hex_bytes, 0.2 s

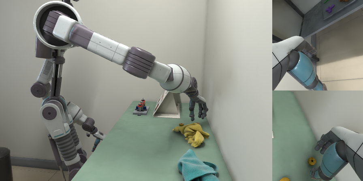R 384 441 1377, 1 100 2, 82 -2 57, 58, tips 21 19 153, 34 98 155, 9 97 154. L -274 837 1729, -9 99 14, -98 -6 -19, 119, tips 22 14 152, 30 -130 154, 6 -130 154. Camera 1281, 0 20 98, 100 0 0

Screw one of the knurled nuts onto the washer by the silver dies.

80B8098228008008008B28018238007F67DF8008007E28008017FF800800800800000800800800800800800800800800
